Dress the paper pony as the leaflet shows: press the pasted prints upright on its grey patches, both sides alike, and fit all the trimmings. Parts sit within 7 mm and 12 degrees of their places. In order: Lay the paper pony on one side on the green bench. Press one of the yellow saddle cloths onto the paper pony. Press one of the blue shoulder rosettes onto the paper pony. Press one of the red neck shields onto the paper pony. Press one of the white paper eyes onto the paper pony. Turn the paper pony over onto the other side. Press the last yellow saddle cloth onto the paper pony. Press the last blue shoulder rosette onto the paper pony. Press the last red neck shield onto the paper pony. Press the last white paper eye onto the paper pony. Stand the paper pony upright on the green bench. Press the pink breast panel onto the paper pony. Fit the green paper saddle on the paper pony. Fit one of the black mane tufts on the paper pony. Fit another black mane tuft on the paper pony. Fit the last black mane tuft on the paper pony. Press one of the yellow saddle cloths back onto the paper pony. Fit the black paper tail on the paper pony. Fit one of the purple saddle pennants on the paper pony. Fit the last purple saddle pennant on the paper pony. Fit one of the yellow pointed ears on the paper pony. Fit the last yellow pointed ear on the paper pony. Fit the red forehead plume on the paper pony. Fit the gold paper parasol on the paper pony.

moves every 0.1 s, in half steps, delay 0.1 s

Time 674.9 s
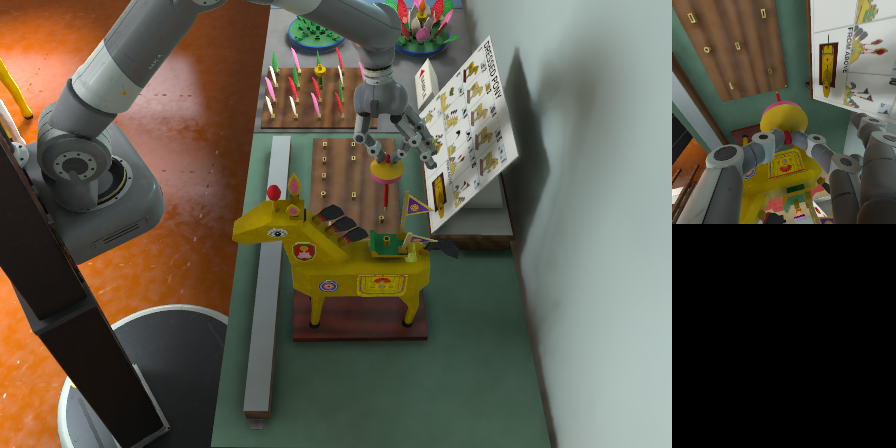C551 R518741500510596474595483474007t500489675i530597675m500519678r470604672e440621478

R496432452498536502500
R494430452500538502500r500496502
R494430452500538502500r500496502
R492428450498538504500
R492428448498538504500
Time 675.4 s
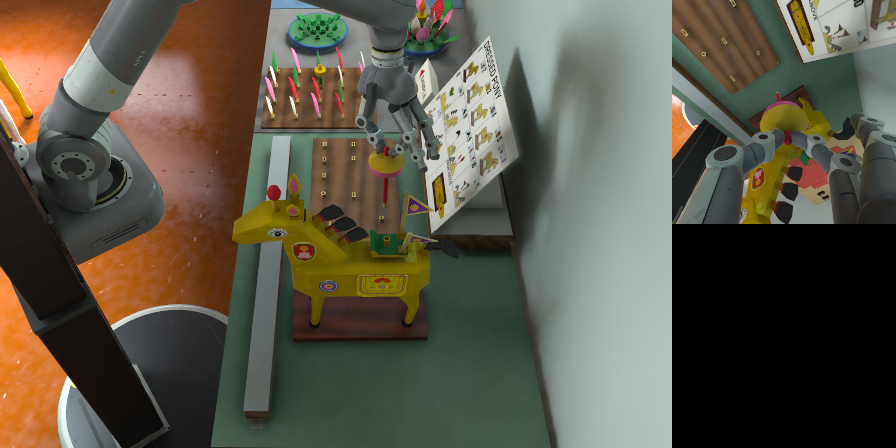C551 R517722487500596472580483442007t500489675i530595676m500519678r470599675e434614473

R494428446498536504500r500498501
R495428444498536504500
R493432442500538504500
R495438440500538504500
R497444436500538504500
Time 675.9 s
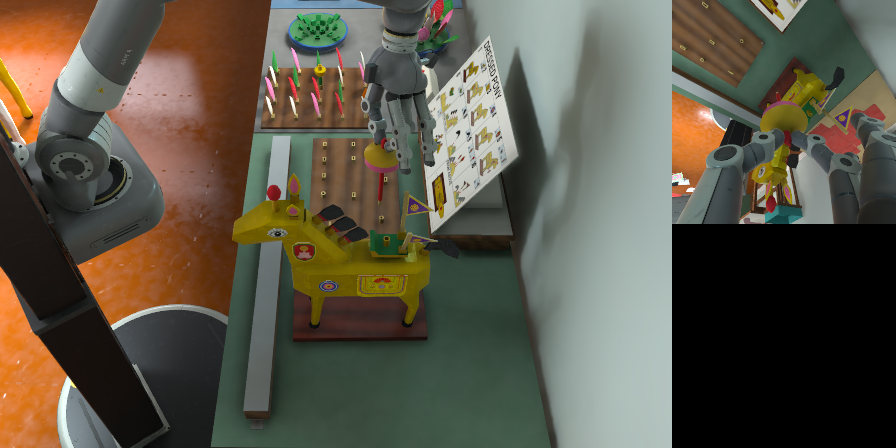C551 R514702472488596474554485417007t500489675i530595676m500519678r470597676e430611468

R499454436500536504500
R501462432500536502500
R505474430500538500500
R507486430500536498500
R509498438498532498500
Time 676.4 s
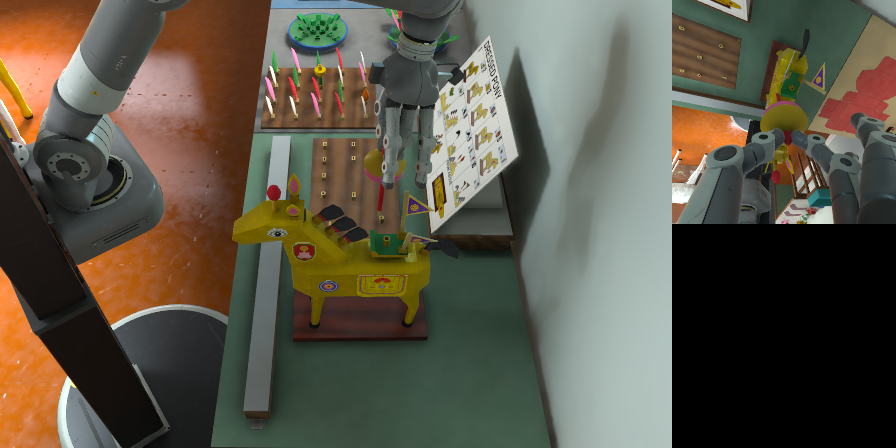C551 R515692454479596481522486403007t500489675i530595676m500519678r470597676e431611463

R510504446498528498500t500517492m500470485r500499500e515510475
R508518464500520498500e513510479
R505528478500510498500i500499501r500498500
R500522492t500511495i500498501m500478491r500497501
Rt500507497i500497501m500485494r500497501
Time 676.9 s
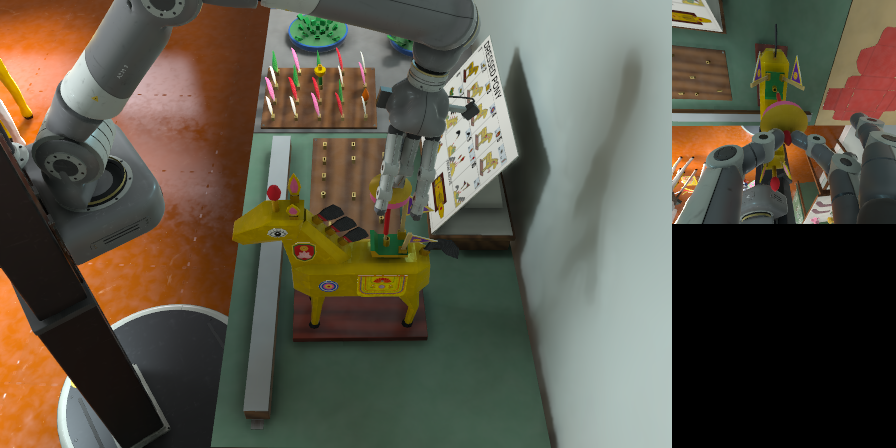C551 R517696443477596485503486401007t500489675i530595676m500519678r470595676e435614458

Ri500499500r500499501
hold
Rr500501500
R502502504502502500500
R502504506504502500500
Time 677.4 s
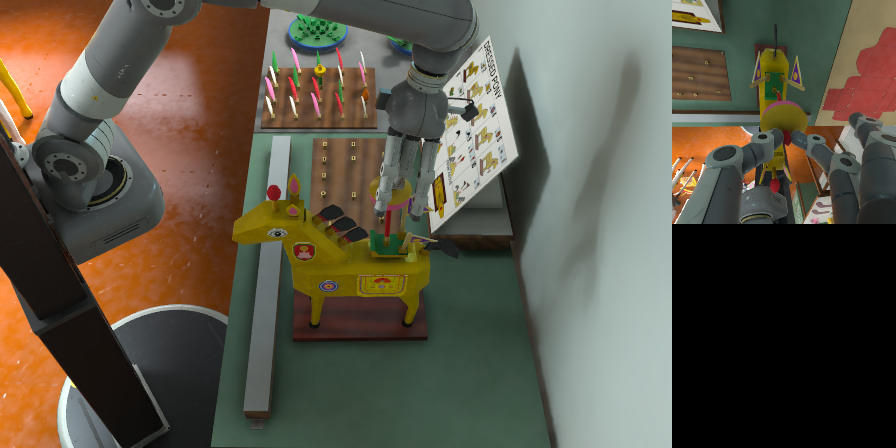C551 R517696443478596485503485401008t500488675i530593677m500519678r470594677e435614458

R502504504
R502500502502500500500
hold
hold
R498502498500502500500
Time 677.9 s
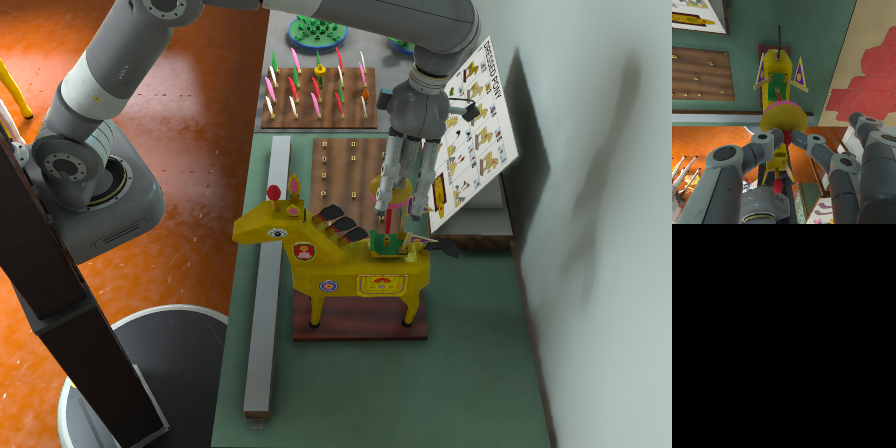C551 R517696444477597487503488401008t500488675i530593677m500519678r470594677e435614458

R498504498
R500508500500502500500
R500514500
R500516500
R498516500
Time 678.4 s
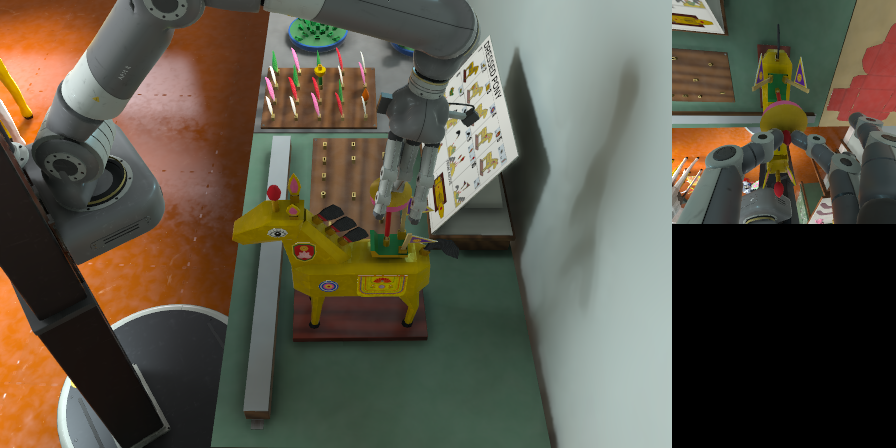C551 R517699444477597488501488401008t500488675i530593677m500519678r470594677e436614458

R498516500
R500516500
hold
Rt500509496i500501500m500483493
R500504500t500511496m500480492
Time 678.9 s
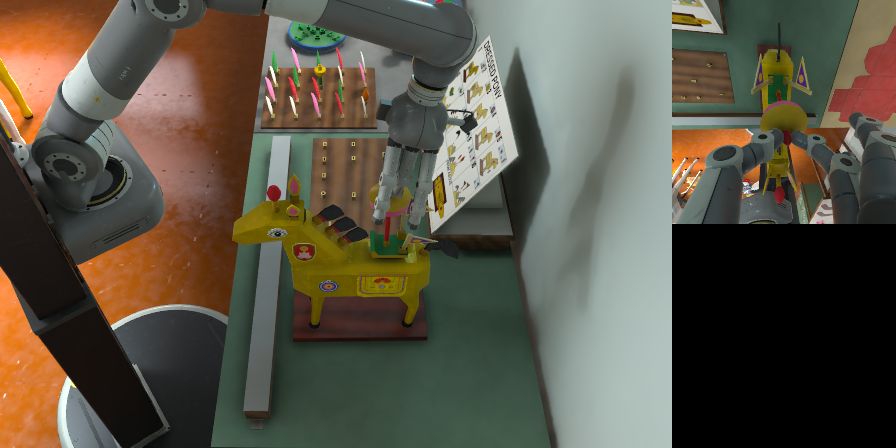C551 R517702444477597488501488401008t500488675i530593677m500519678r470594677e436615458

Rt500513494m500477490
Rt500515493m500474488
R500500500
hold
hold
